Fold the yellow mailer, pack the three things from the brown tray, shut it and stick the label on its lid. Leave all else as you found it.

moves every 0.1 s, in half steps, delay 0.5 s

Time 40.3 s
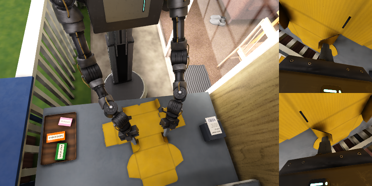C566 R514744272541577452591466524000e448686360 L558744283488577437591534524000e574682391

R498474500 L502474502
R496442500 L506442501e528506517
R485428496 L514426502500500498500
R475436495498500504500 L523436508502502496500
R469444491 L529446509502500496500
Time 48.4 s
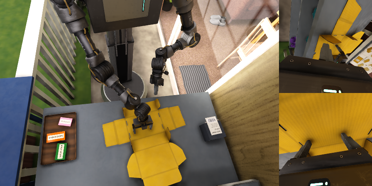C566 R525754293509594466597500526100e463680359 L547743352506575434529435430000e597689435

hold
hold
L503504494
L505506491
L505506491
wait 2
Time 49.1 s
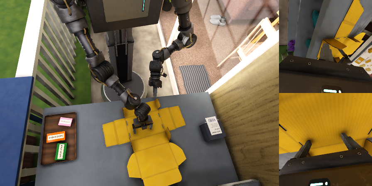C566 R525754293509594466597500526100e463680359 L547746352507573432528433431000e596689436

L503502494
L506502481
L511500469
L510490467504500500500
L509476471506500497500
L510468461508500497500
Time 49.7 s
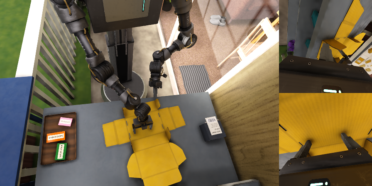C566 R525754293509594466597500526100e463680359 L547746351507573432528433431000e597689435

L513464452510502497500
L516466442514502496500
L517472436516502496500
L519482432518500496500
L520492429520500498500
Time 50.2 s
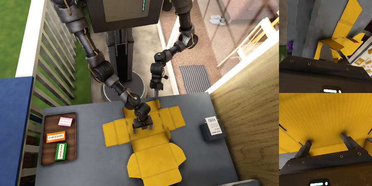C566 R525754293509593466597500526100e463680359 L549743346508575434527435429000e598688431

L522502429522500498500
L523512433522502498500
L521520437522500498500
L518526444520500500522
L513520454516500500500
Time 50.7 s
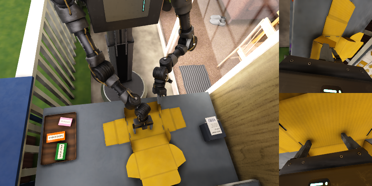C566 R525754293509593465597500526100e464680359 L552735332510582444525444421000e589691425

L510510465510500501540
L509506471508500501532
L507508475506500501522
L506514483
L505518489
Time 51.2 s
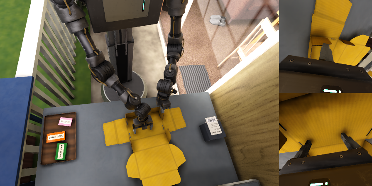C566 R525754293509593465597500526100e464680359 L557736317510591459524458413007e571693412

L503524494
L503528494
L503528494
hold
hold
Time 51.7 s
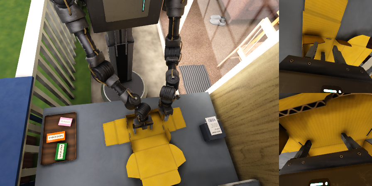C566 R525754293509593465597500526100e464680359 L558735311510593464524462411049e568691406

R496470502504500502467
R490416501504500500460
R476374485499500494460
R453376473497500490460 L503526494
R438394446493500489460
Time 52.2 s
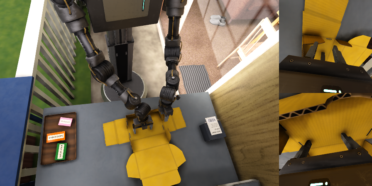C566 R525754293509593465597500526100e464679359 L558736311510593464525463410049e568691405

R433424421493500489460
R439466388493500493460e483480460
R456508374494500497460
R479548382
R500578405
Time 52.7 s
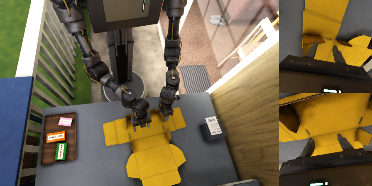C566 R518731291513592464597496526062e453685361 L558736311509593465525464410049e568691405

R509570437
R506538467
hold
L503526494496500498500
hold
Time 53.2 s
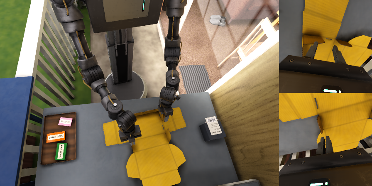C566 R507729265518590460596493526000e453676347 L558736311510593465524464410050e568691405

hold
hold
hold
R503506494
R503510492
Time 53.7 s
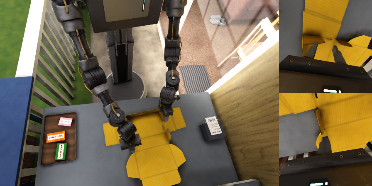C566 R508735260518590459596493526000e456672344 L558736311510593465524464410049e568691405

R505510489
hold
hold
hold
R496512502500504500500
R493516513500506500500
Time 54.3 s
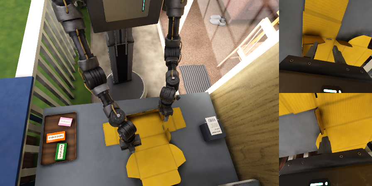C566 R508736259518590459596493526000e456671343 L558736311510593465524464410050e568691405

R490504533502506502500
R487486550504502502500
R485488562506500501500
R485496564508500501500
R487510564
R487520562506500503500 L505526493498500500503
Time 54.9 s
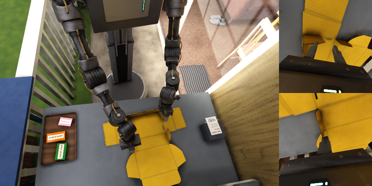C566 R507737261517589458597493524000e454675347 L558736311510593465524464410050e568691405

R486532558506498503500 L505530491510500503500
R489538545506498501500 L505536489523502506505
R493532527506500501500 L505540489531502507500
L505540489533504508503
R500518500 L505540489533502508500
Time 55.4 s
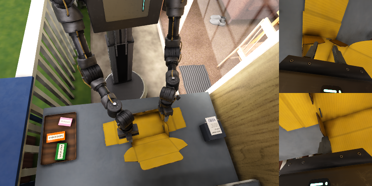C566 R504734277516591462597493523000e447686360 L558736311510593465524464410050e567691405

L505540491531502509500
L505534493517502504500
L505530493
hold
hold
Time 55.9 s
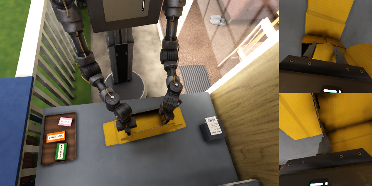C566 R502737285516592464597492523000e445689365 L558737310503599489524489403058e559683389

R493506531507498507530 L504530496498500500500
R486502560509498513535
R488520558509500513500
R494552535509500511516
R500584504
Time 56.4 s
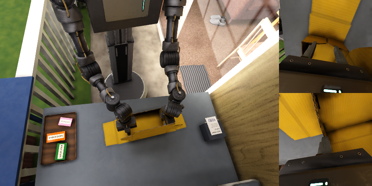C566 R501737285516592464597493523000e445689365 L558738309500600501523501403058e559680384

R506590481502500504479
R510562479
R511526487
R508506495
hold
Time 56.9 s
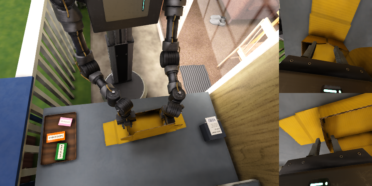C566 R499743297508595469597499523035e442691369 L558738309500600501523501403058e559680384

R504504496502500500486
hold
hold
hold
hold
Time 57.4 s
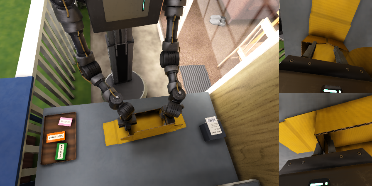C566 R500753294507595469597500523014e444690366 L558738309500600501523501403058e559680384

hold
hold
hold
L516486502480492484472
L527442511464486470466
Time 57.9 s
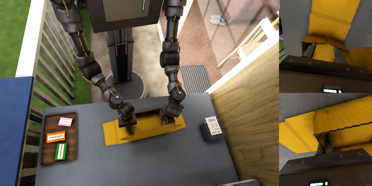C566 R500753294507595469597500522002e444690366 L558738309500600501523501403058e559680384

L538436520461470470500
R498504504502500496500 L547466525466452484467
L559502526470438497500
R500504500503500494500 L567514521470434505489
R500502498503500494500 L568516519469434511500
R500502498501500492500 L568516519466436516497
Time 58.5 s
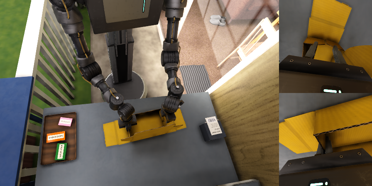C566 R501753293507595469597500523002e444690366 L563730311516598485532480407036e564687395

L569518521464436522500
R500502500502500498500 L569520521465436528494
L570530514464434540500
L571544506465436548500
L572570500470438556500
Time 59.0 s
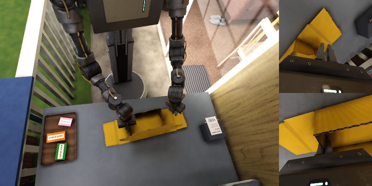C566 R500753294512595471597495523002e444691368 L579732317524592470576463447006e577691409

L566592493476446557500
L543582489483462546500
L517544492
hold
L496500498500500500500
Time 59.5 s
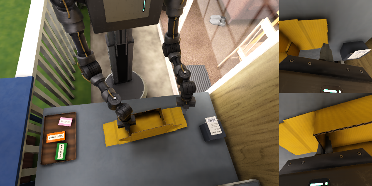C566 R500753294512595471597495523002e444691368 L597741320513588455599489506000e563696417

hold
L498500498e506500503
Le521502512
Le534504518
Le542504519
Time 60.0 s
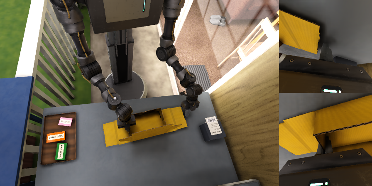C566 R500753294512595471597495523002e444691368 L603752319503586449597510523000e559694410

L496500498e540502518
L481500494498500504500e523500512
L467498492497500506500e500500504
L467484494
L475466495496500502500
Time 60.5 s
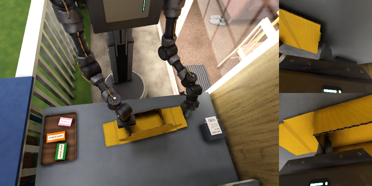C566 R500753294512595471597495523002e444691368 L603752318503586449597510523000e564695413

R504504502500500502500 L475454495
R504504502500500504500 L473446493
R506504501499500506500 L465442492498502504500
R504504502501502506500 L461442490499502508520
L458446488497500510500
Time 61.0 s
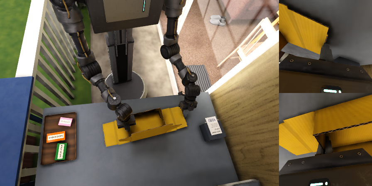C566 R500753294512595471597495523002e443690368 L598749317501585448596513524000e565695415

L460448488499500508540
R502506502502500502500 L457452489506502499540
L450456487511502491540
L444468486513502491533
L444484486511502495540
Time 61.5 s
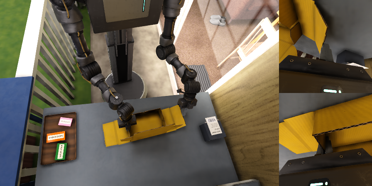C566 R500753294508595469597499523002e443690367 L589735315497584446596518523001e556694411

L448496486510502499500
L452504487508502501500
L452508487506502499500
L452508487504500498500
L455514489501500494500
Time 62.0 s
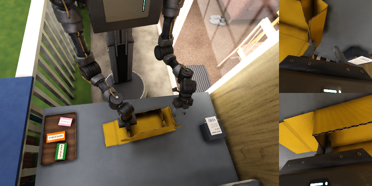C566 R501753294508595468597500523002e443690367 L577725312500588453597512523073e556694409

L455522489501500492500
L463532490503500492500
L469534491503502492500
L481534496503502490500
L490532497503500490495
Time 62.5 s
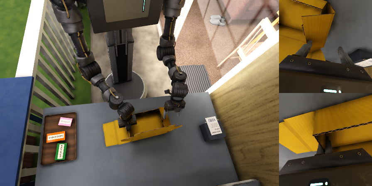C566 R501753294508595468597500523002e443690367 L565726309502590457597509523085e559693408

L496534498
L496534498502500500477
L494534499500502500500
L496538498502500498479
L496542498500500498500
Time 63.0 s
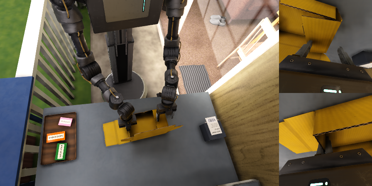C566 R501753294508595468597500523002e443690367 L558734308510590458597500523085e568691406

L496542498498502498487
L500546500496500498500
L500550500496500498496
L502540500498500500500
L504520500500500500486
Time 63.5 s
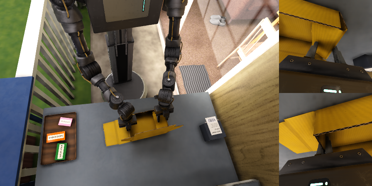C566 R501753294508595468597500523002e443690367 L556742307510590458597500524046e569691405

L508508501500500500500
L508506501500500500490
L510508501502500498490
L510508503502500496490
L508508501501500494490
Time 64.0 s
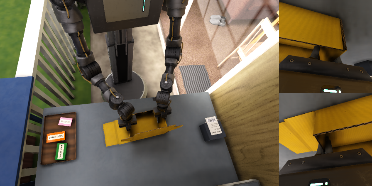C566 R501753294508595469597500523002e443690367 L557751307510589456597500523027e570691406

L506508501503500494491
L504508500504500496493
L500508500502500498495
L500508498502500498495
hold
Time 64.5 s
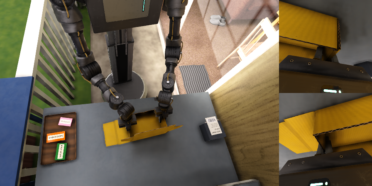C566 R501753294508595469597500523002e444690367 L558750308509589455597502523014e570692408

hold
L500510498502500500508
R500506500 L500518500
L500528500
L500534500
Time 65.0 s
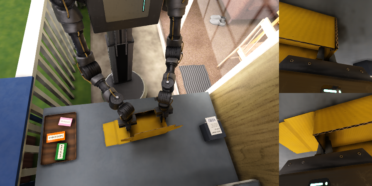C566 R500753294508595469597500523002e444690367 L559750308511589455597500523008e571691407

L500536500500500500508
L500536500
L500538498
hold
L502536498
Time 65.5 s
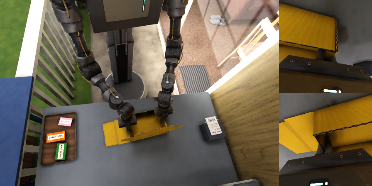C566 R500753294508595469597500523002e444690366 L559752308511589456597499523010e570691406

hold
hold
hold
hold
R502502496502500502524 L502518498496500500490
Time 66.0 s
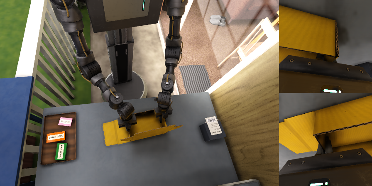C566 R500753294507595469597500523002e444689366 L558753308510590457597500523009e570691406

R502492496502500502528 L502506498
R500452496502500500500 L502502498
R498408498498500498514
R479392496492500497500 L500502498496500500500
R457408491485500496487 L500502498496500502500
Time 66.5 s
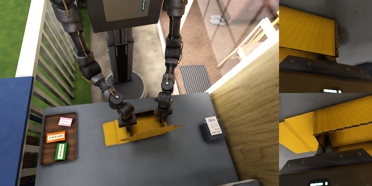C566 R500753294507595469597500523002e444690367 L558753308510590457597500523009e570691406

R426452482487500495500 L502502498496500504500
R399494475489500495492 L500502498497500506500
R384518472491500495500 L500500498497500506500
R382524473491500493491e460516543 L500500498495500507500
R388536474493500491500
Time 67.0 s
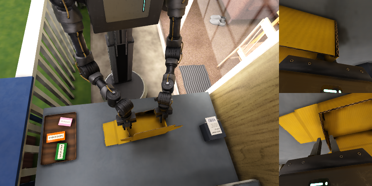C566 R496734293509593464597499523017e439692369 L559753308509589456597501523009e570691407

R399556477493502491500
R422580482493502491500
R440590486493502491500
R465566494
hold
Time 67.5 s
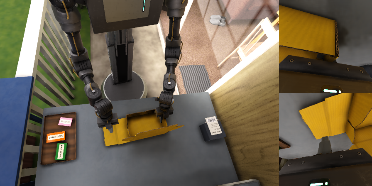C566 R469737286515589457597495523000e429696379 L559753308505589455597506523009e569692408

hold
R502500500500500500500
hold
hold
R519500504502500496500
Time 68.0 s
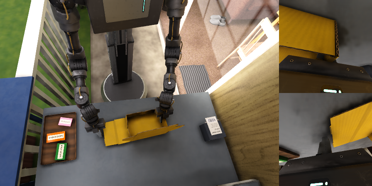C566 R456752284520586453597490523000e423696382 L559753308505589455597506523009e569692408

R535498508501500492500
R535486508499500494500
R523470506498500498500
R523454506498500498500 L498502498498500498500
R529446507 L496502496499500494500
